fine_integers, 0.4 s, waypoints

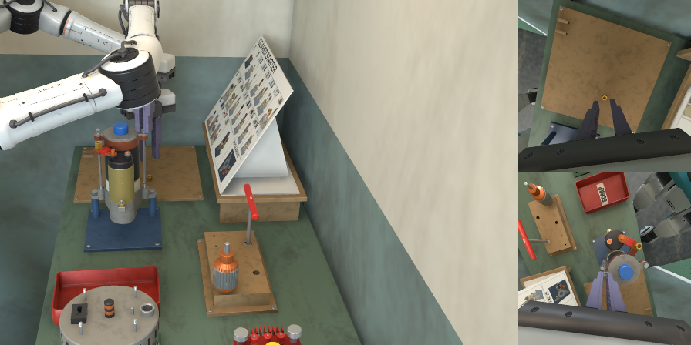R 495 -20 246, 0 0 -100, -64 76 0, 9. L 588 153 77, 0 0 -100, 100 0 0, 26. Base. Camera -68 -1226 846, 52 71 -47, 82 -56 7
49462,-1979,24614,10776,-29509,6,868,58766,15258,7667,-22192,-22184,-4,2598,0,0,0

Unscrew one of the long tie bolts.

49400,-2023,24766,10765,-29515,-13,1868,58750,15253,7693,-22184,-22182,4,2598,-21,1,-1
